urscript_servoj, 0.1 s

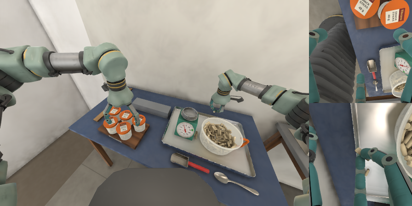R joints 91 48 -94 77 -135 104 55, 598 -406 899, 12 -19 -97, -51 83 -23, 53, tips 0 -86 146, 8 4 147, -8 4 147. L joints 113 34 -96 115 -104 107 41, 421 126 1029, 0 0 -100, 100 -9 0, 119, tips 0 68 147, 59 -33 147, -59 -34 147. Torso joints 323. Base. Head 0 40. Camera 112 -1 1367, 76 0 -65, 0 -100 0
servoj([1.5800, 0.8365, -1.6370, 1.3459, -2.3554, 1.8145, 0.9683]) # right
rq_move(160) # right
set_thumb([0.000, -0.086, 0.146]) # right
set_index([0.008, 0.004, 0.147]) # right
set_middle([-0.008, 0.004, 0.147]) # right
servoj([1.9645, 0.5914, -1.6818, 2.0046, -1.8219, 1.8605, 0.7084]) # left
rq_move(41) # left
set_thumb([0.000, 0.068, 0.147]) # left
set_index([0.059, -0.033, 0.147]) # left
set_middle([-0.059, -0.034, 0.147]) # left
set_torso([0.323])
set_base([0.000, 0.000, 0.0000])
set_head([-0.0003, 0.6991])

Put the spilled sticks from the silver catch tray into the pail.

servoj([1.6426, 0.9377, -1.6451, 1.5878, -2.3693, 1.9219, 1.0645]) # right
rq_move(162) # right
set_thumb([0.000, -0.085, 0.146]) # right
rq_move(40) # left
set_index([0.059, -0.034, 0.147]) # left
set_middle([-0.059, -0.034, 0.146]) # left
set_base([0.000, 0.000, -0.0002])
set_head([0.0011, 0.6991])
